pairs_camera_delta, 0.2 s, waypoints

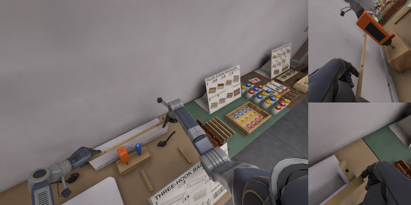R 84 138 869, -34 78 52, 50 -31 80, 43, tips 15 6 124, 16 83 126, 6 43 75, -10 40 66, -21 39 60. L -326 300 711, 12 35 93, -68 71 -18, 41, tips 13 -9 124, 14 -87 125, 6 -44 74, -10 -40 66, -21 -39 60. Base. Camera 1705, 0 -70 -71

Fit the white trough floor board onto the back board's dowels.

R: position x=-5 y=-24 z=-24 rotation rx=+0.6 ry=-2.9 rz=-2.1 grip=-15 thumb thumb_x=+0 thumb_y=+0 thumb_z=+0 index index_x=+2 index_y=-14 index_z=-1 middle middle_x=+0 middle_y=+0 middle_z=+0 ring ring_x=+0 ring_y=+0 ring_z=+0 little little_x=+0 little_y=+0 little_z=+0 | L: position x=+3 y=+1 z=-1 rotation rx=+0.3 ry=+1.3 rz=-0.4 grip=-18 thumb thumb_x=+7 thumb_y=-20 thumb_z=-2 index index_x=+1 index_y=+2 index_z=+0 middle middle_x=+0 middle_y=+0 middle_z=+0 little little_x=+1 little_y=+0 little_z=-1 | base forward=+0 left=+0 turn_left=+0.0
